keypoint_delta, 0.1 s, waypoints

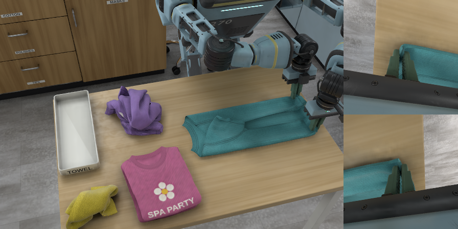R 483 1017 1004, 5 98 -18, 97 -1 24, 6. L 518 1017 848, -1 100 0, -97 -1 -24, 8. Base. Camera 1828, 1 75 66, 100 -1 0

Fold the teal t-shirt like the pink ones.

R492470498497501500505501502 L493470499503501500494501498 B499501500
